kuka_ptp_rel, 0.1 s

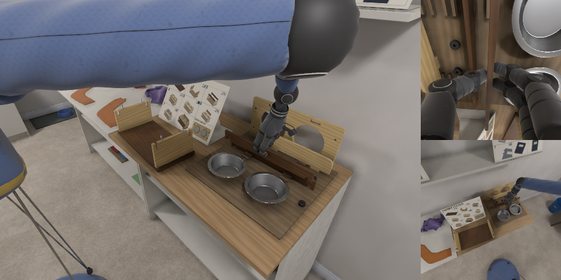R joints 101 58 -122 86 -58 15 -50, 813 -525 122, 8 19 -98, -98 20 -5, 5, tips 0 -16 176, 15 12 178, -15 12 178. Torso joints 788. Base. Camera 55 -794 685, 68 48 -56, 57 -82 0

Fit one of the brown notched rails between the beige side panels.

PTP_REL {A1 -0.06, A2 -0.27, A3 0.47, A4 1.06, A5 -0.14, A6 -0.63, A7 1.19}
GRIP(0.0)
SET_thumb({thumb_x 0.0, thumb_y 2.4, thumb_z -1.4})
SET_index({index_x 0.0, index_y -2.1, index_z -0.7})
SET_middle({middle_x 0.0, middle_y -3.0, middle_z -2.0})
